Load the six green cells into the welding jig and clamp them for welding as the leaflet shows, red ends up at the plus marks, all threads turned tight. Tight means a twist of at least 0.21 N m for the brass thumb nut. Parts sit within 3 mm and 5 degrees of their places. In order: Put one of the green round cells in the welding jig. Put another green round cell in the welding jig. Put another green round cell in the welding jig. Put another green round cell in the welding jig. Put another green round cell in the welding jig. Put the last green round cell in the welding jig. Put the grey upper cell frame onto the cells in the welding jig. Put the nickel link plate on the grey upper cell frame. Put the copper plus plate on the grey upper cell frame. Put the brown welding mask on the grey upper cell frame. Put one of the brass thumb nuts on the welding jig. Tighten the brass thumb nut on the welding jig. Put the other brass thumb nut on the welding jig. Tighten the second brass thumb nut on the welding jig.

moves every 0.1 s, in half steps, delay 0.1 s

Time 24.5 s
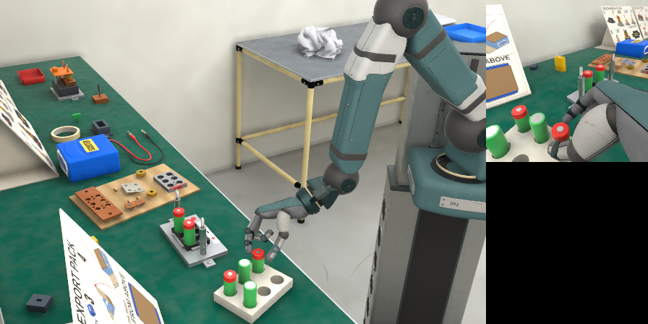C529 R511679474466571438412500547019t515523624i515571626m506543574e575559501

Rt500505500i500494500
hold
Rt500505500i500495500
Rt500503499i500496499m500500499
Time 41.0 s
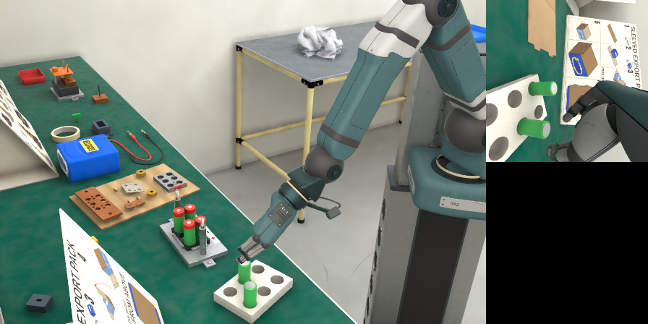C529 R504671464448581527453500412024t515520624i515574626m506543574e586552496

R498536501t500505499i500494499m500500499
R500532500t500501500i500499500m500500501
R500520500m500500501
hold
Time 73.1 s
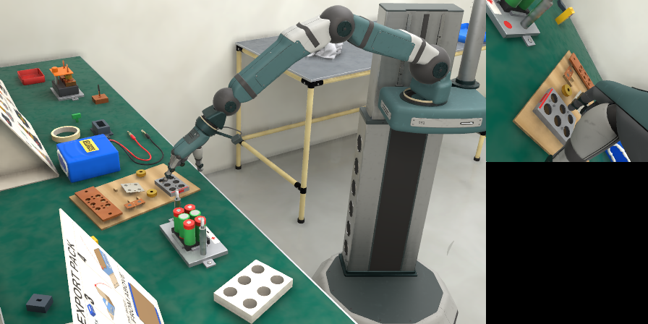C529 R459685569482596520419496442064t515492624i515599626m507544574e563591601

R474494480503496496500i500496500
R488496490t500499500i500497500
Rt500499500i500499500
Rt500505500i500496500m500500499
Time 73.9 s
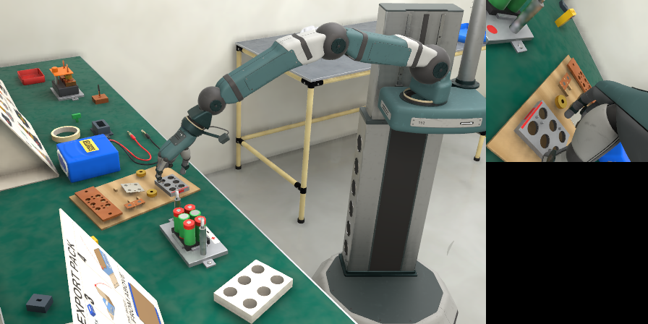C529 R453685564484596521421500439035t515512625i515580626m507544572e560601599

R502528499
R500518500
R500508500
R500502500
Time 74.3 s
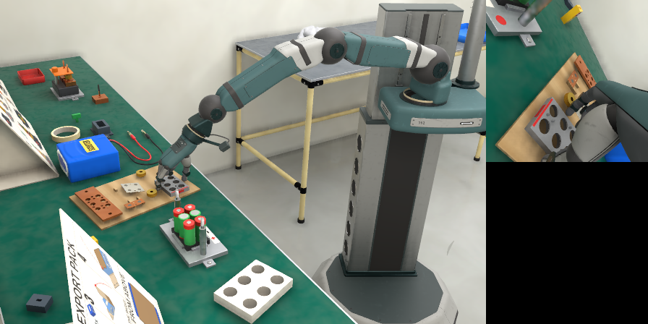C529 R453690564483596522421500438046t515506625i515589626m507544574e559604599

hold
Rt500506500i500492500
Rt500501500i500498500
Rt500499500
Rt500502500i500496500
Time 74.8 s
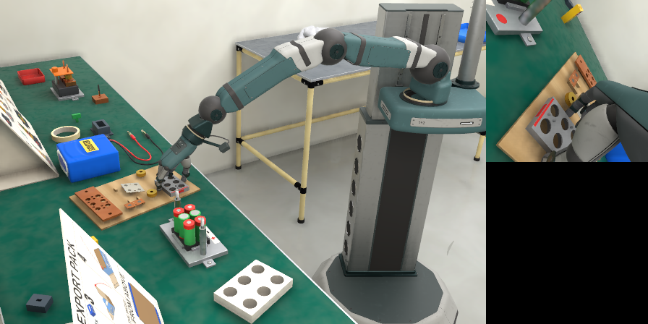C529 R453691564483596521421500438041t515508625i515584626m507544574e559604599

Rt500502500i500496500
hold
Rt500503500i500497500
hold
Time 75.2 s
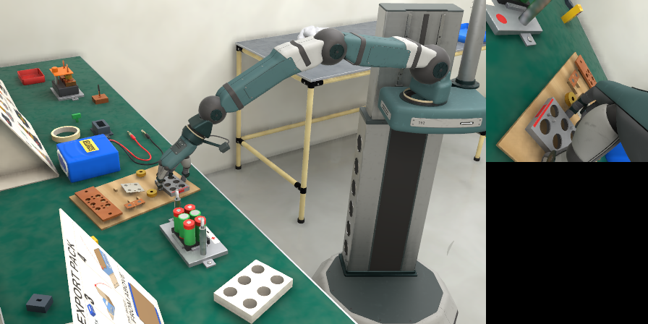C529 R453691564483596521421500438038t515509625i515582626m507544574e559604599

Rt500498500i499500500
Rt500504500i500494500m500500499
Rt501512499i501487498m500500497
Rt501519498i502482497
Rm500500497
Rt501520497i502481497m500500497
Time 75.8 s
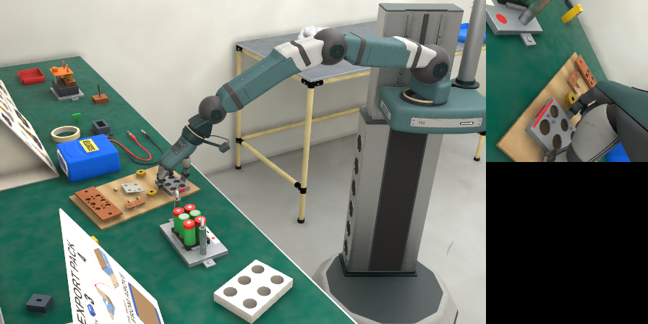C529 R453691564483596521421500438036t515510625i515579625m507544572e559604599

Ri501482497m500500497
Rt501518498m500500497
Rt501516499i501484498m500500497
R500496500t500513499i501487499m500500497
R500488500t500512499i501488499m500500497
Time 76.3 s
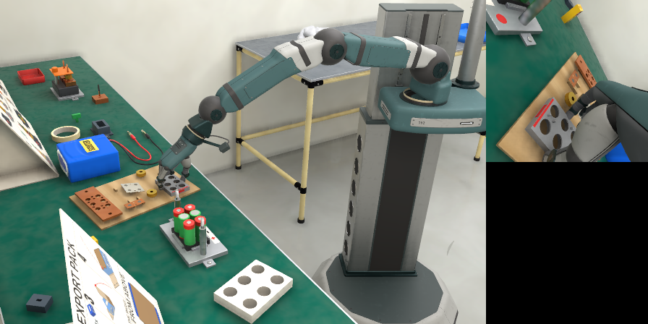C529 R453691564483596521421500438036t515510624i515579625m507544567e559604599

R503472501499502498500i501489499m500500497
R505444502497506495500t500511499
R511426503493514490500m500501498
R516430505487522484500
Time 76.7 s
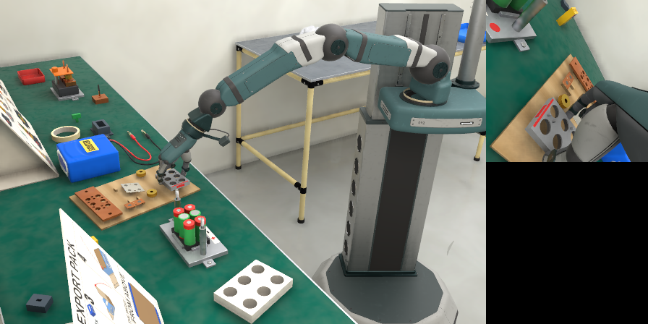C529 R453684564485597521420500440036t515510624i515579626m507544564e560600599

R519442506487526480500
R520446508487528480500t501512499
R520446508487530480500
R520446508487530480500
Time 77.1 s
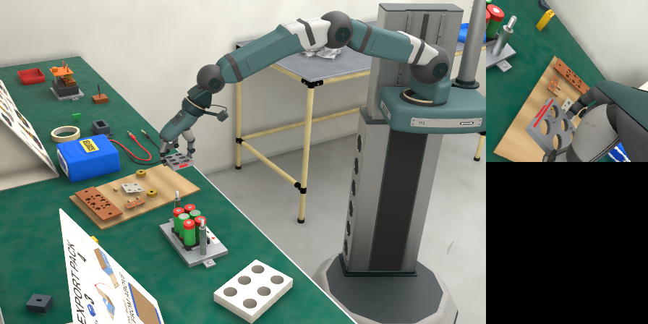C529 R458671565501599513411506455037t515510624i515579626m507545563e563592601

R519450506490528480500
R516462505492522484500
R511472503494516489500
R505486502
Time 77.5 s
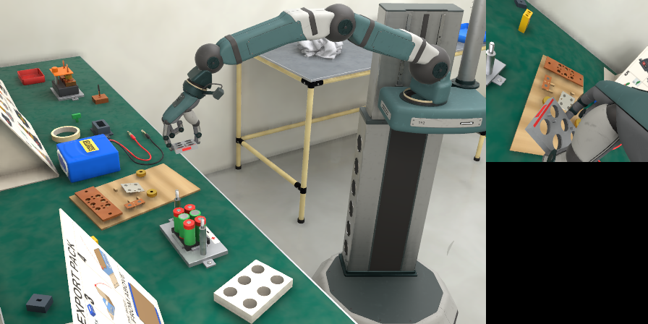C529 R462660566516599503405516473037t515510624i515579626m507545563e564588602

hold
hold
R500500500
B503500496
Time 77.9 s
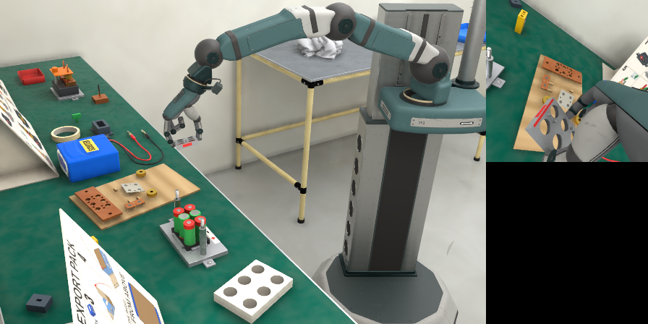C529 R463658566518598501404518477037t515510624i515579626m507545563e564588602

B510500487
B518500474
R499502498 B526499462
R498500501 B534498450
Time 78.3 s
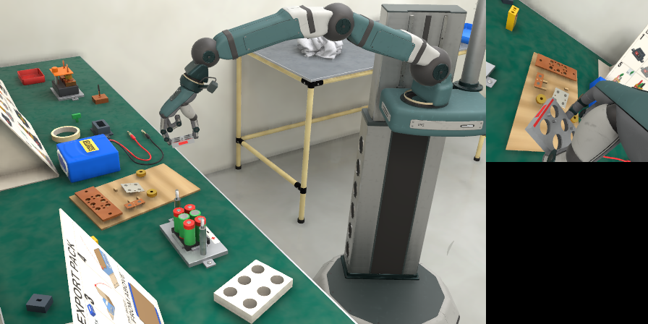C529 R460658570518598500403518481037t515510624i515579626m507545563e563588601

R499500503 B541498442
B547497436
B551497430
R498500501500502500500 B553496426
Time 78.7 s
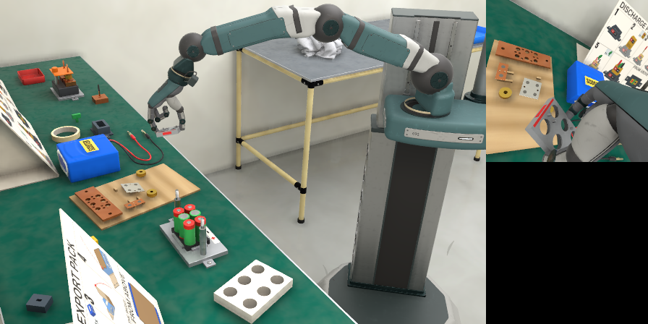C529 R449658586517598497402517500037t515510624i515579626m507545563e556588597

B554496424
B554496424
B553496427
B550497431
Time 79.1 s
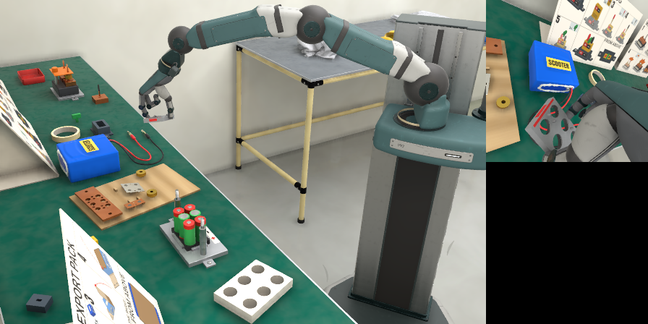C529 R439658608516598493404518523037t515510624i515579626m507545563e546588594

B545497438
B539498445
R501500502500500500500 B533498454
B525499465
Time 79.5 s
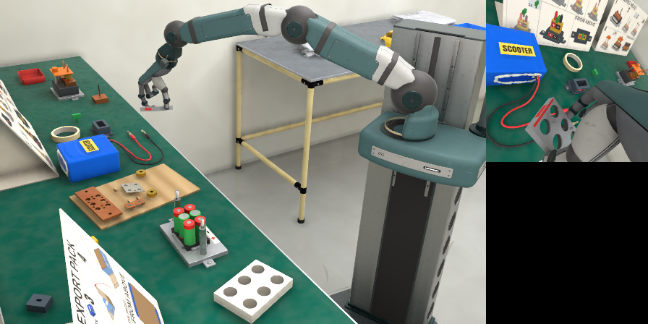C529 R435658626515598490410518540037t515510624i515579626m507545563e538588593

R502498499 B517499477
R502498499 B508499489
R501498497 B504499502
B506499516
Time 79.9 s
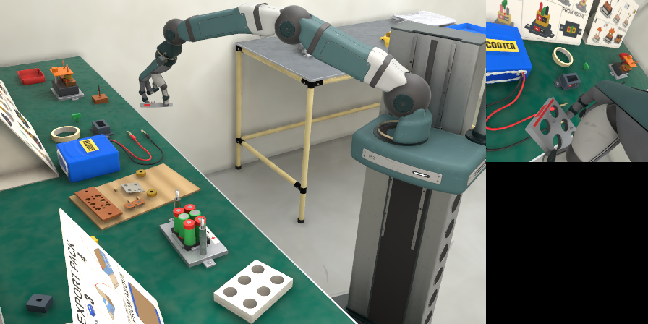C529 R434658631514598489413518545037t515510624i515579626m507545563e534588592

B512500531
B517500545
R498500496502498499500 B521500557
B525501567
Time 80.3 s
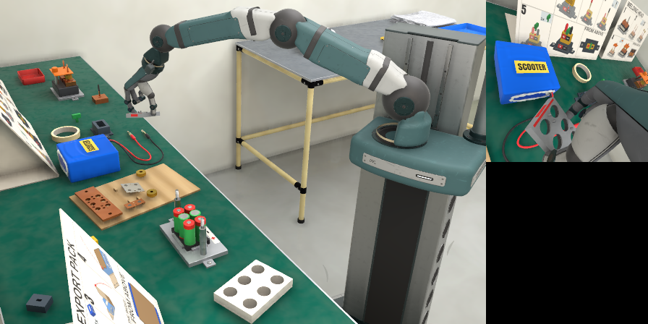C529 R426658608515598490408518536037t515510624i515579626m507545563e530588582

R501500497 B528501574
R500500496 B529502577
B528502577
B526502572
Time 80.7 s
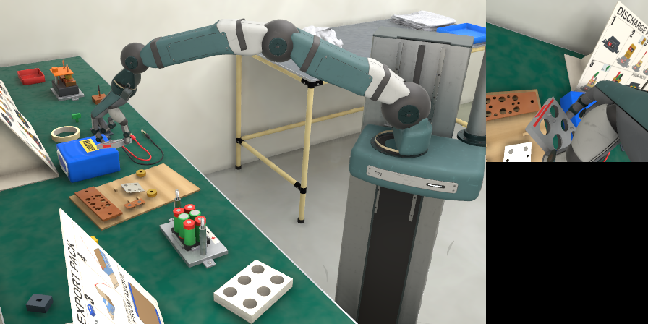C529 R415659557517598494403518515037t515510624i515579626m507545563e523588555

B524501564
B520501554
R501498502 B515501542
B510501527
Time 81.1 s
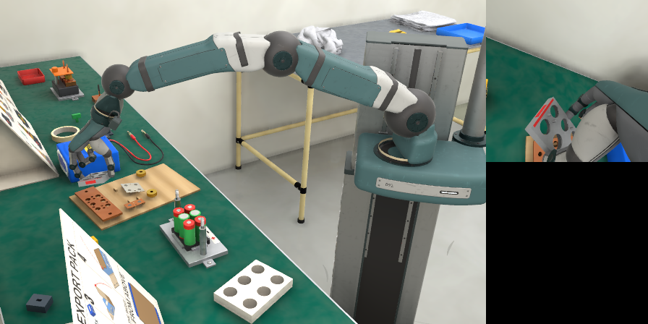C529 R415659515518598498402518498037t515510624i515579626m507545563e522588530

R500500504 B505500511
R499500503500502500500
R499500503
hold
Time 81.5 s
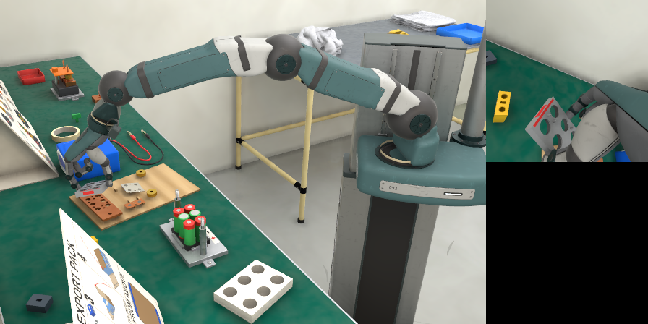C529 R416658507518598498402518495037t515510624i515579626m507545563e522588523

R501500497500500500500
hold
hold
R504500500498506496500
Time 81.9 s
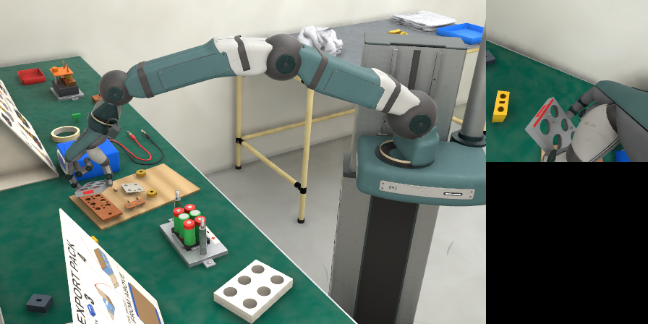C529 R416658508518598498402518495037t515510624i515579626m507545563e522588523

R510500502494514492500
R515502503492522489500
R519502501489528488500
R523502501490530485500
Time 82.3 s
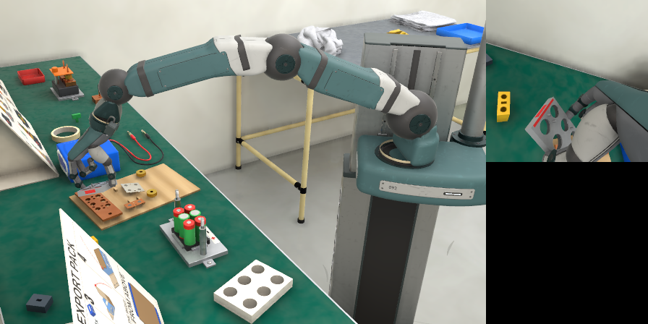C529 R419659508523597490403524506037t515510624i515579626m507545563e522588524

R523502501489530483500
R523502501492532484500
R523502501492532484500
R523502501492532484500
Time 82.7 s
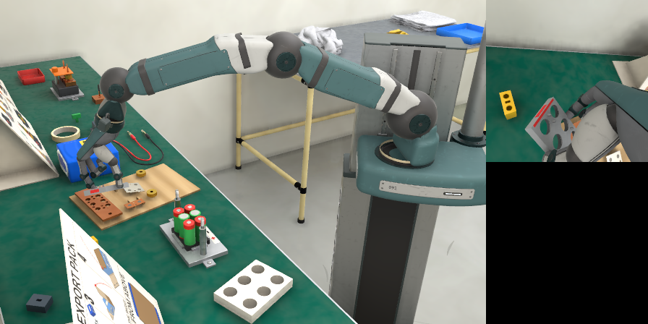C529 R424659508530592476411536527037t515510624i515579626m507545563e523587524

R523502501494532485500
R523502501494532485500
R523502501494532485500
R525502500496532484500
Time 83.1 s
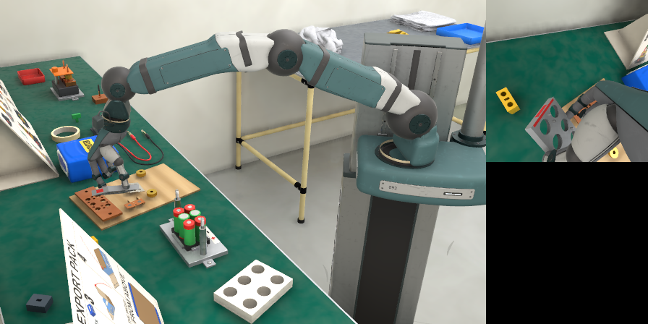C529 R429659507533587464424547545037t515510624i515579626m507545563e523586524

R525502500496532484500
R525502500499532485500
R526502502499532485500
R526502502499532485500
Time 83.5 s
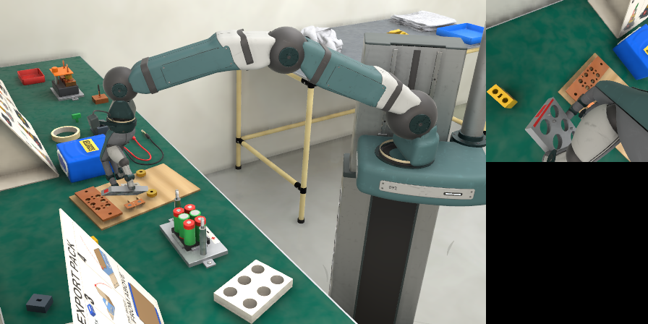C529 R435660507532582454444556560037t515510624i515579626m507545563e524584524

R525502500501532484500
R525502500501532484500
R525502500503532485500
R525500500503532485500
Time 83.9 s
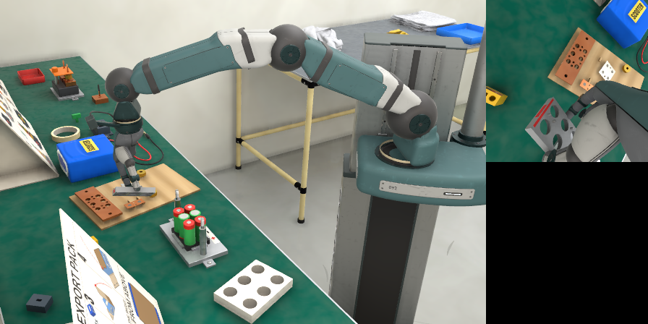C529 R440660507529579446467561572037t515510624i515579626m507545563e525583524

R526502498503532485500
R526502498505532484500
R527502500506532486500
R527502500508532485500
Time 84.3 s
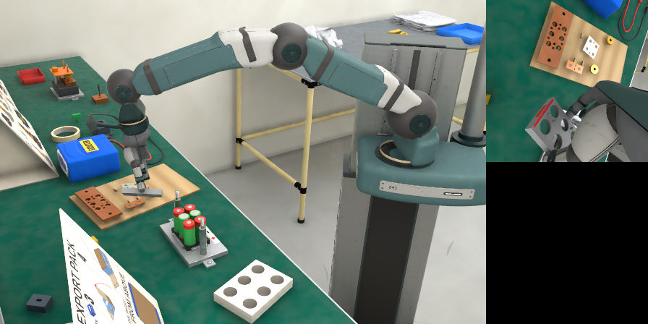C529 R446661507524578442493561579037t515510624i515579626m507545563e525582524

R526500498508532485500
R526500498510530486500
R528500497510530486500
R528500497512530485500
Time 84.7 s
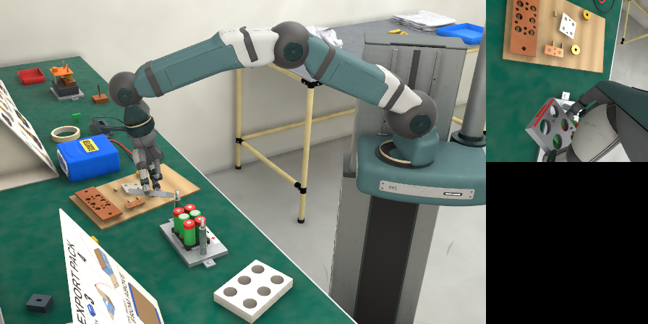C529 R451661506518580442519555582037t515510624i515579626m507545563e526581523

R526500498512530485500
R526502498513530486500
R528502497515530485500
R527500495515530485500
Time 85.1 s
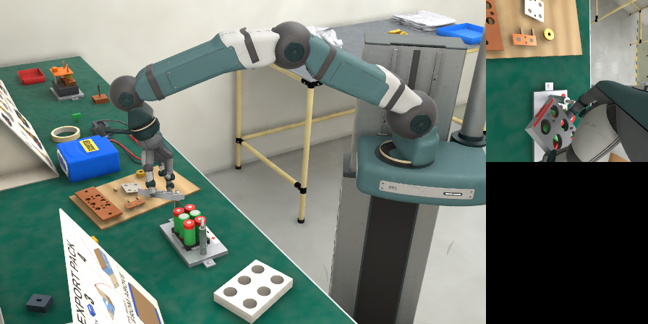C529 R457661506514583447543543579037t515510624i515579626m507545563e526581522

R525500496518528486500
R525500496518528486500
R528502497518528486500
R527502495520526487500
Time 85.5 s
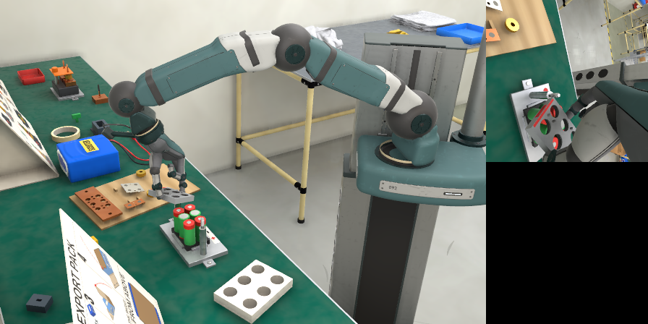C529 R462662506511589455564528572037t515510624i515579626m507545563e526582520

R527502495520526487500
R525502496522526486500
R525506496523526488500
R525520496521522489500
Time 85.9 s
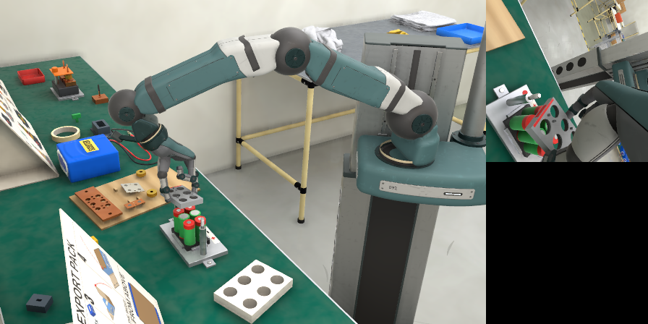C529 R468662505512594468579510560037t515510624i515579626m507545563e526583518

R521534496520518490500
R512538498512512494500
R504534500t499511499
R501518502
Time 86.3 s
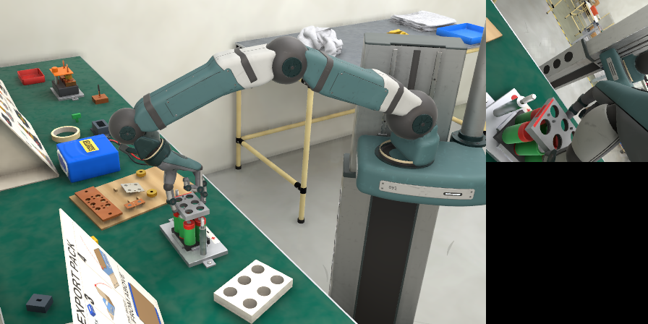C529 R472669505515596478586499551037t515510624i515579626m507545563e524587516

hold
hold
Rt501512500
R499500498
R500506496503502501500
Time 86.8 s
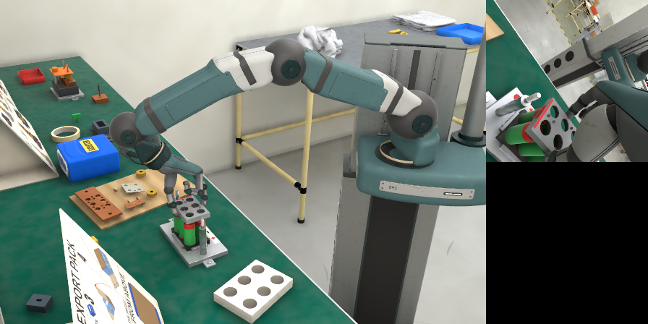C529 R472671505515596478586499551037t514510624i515579626m507545563e523588516

R500512496t502513499i502487498
R499512498502502499500t502515499i502485498
R500512500t502516498
R500512500t501517498i501485497
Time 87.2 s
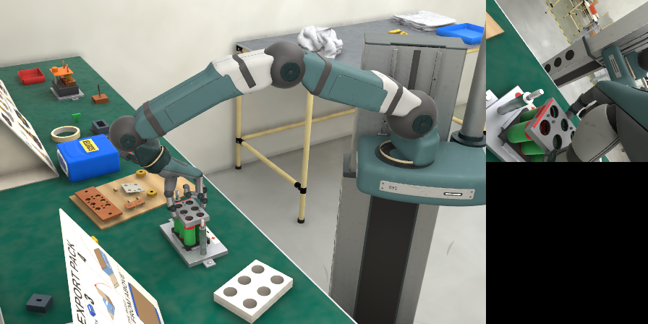C529 R472673504514597479586498550037t515510625i516579625m507545563e523590515

R500512500
Rt501515499i501485498
R500502500
hold
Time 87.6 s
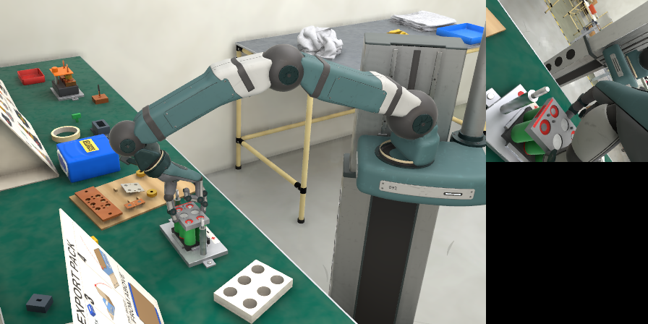C529 R472675504514597479586498550037t515510624i515579625m507545563e522591515

hold
Rt501507500i501493500
Rt500501500i500500499
Rt500498500i500502500
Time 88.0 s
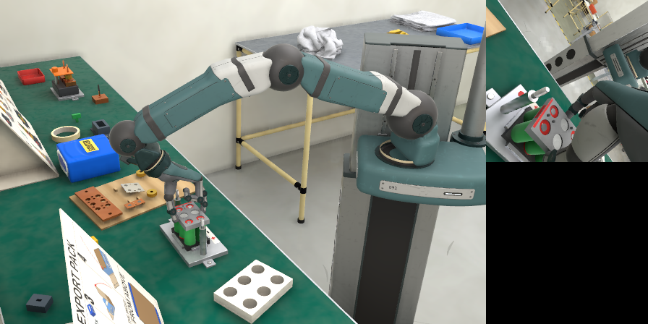C529 R472675504514597479586498550037t515510625i515580626m507545563e522591515

Rt500496500i500504500
Rt500495500i500507500m500499503
Ri500506500m500499506
Rt501499500
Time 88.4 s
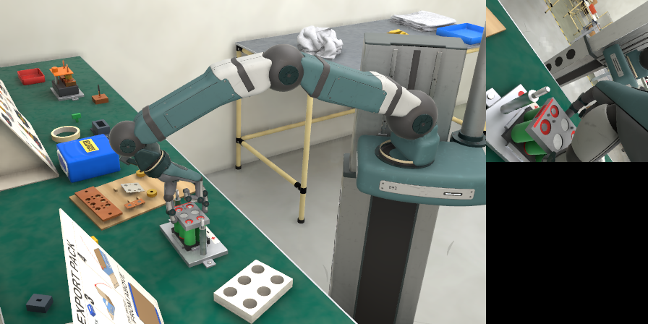C529 R472675504514597479586498550044t515506625i515585625m507544564e522591515

Ri500501500m500500506
R500476500t500501500m500500506
R500434500
R500428500
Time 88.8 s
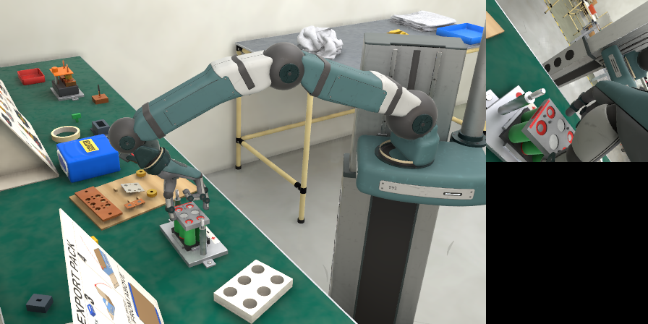C529 R471671504515597479586498550045t515505625i515588625m507543572e523590515

R502462499
R500494500m500500501
hold
hold
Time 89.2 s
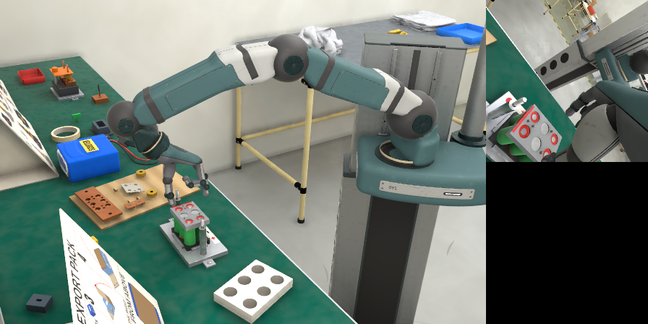C529 R471664504514597479586498550045t515506625i515588625m507544574e525586515

Ri500501500
Rt500496500i500505500
Rt500490500i500512500
Rt500485499i500515499
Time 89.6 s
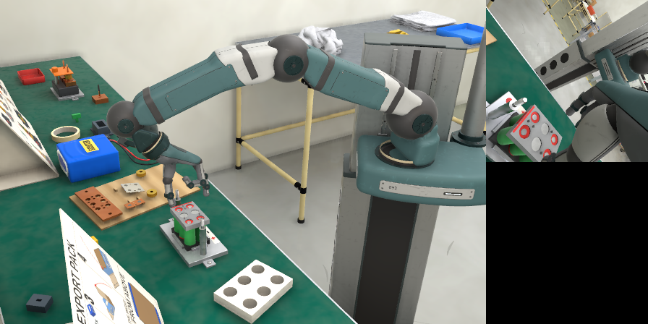C529 R472664504514597479586498550048t515504625i515591625m507544574e524586515

Rt500486498i500512498
hold
hold
hold
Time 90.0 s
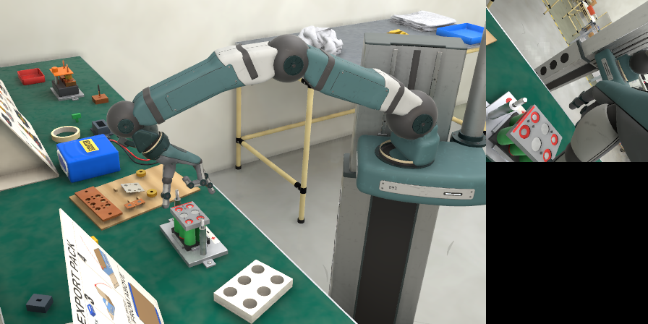C529 R472664504514597479586498550071t515488623i515605624m507544574e524586515

Ri500501500
R497500504497500504500i500500501
R494502510493498508500t500501501
R488504520490494514500t500502501i500497501
R481508528484490522500
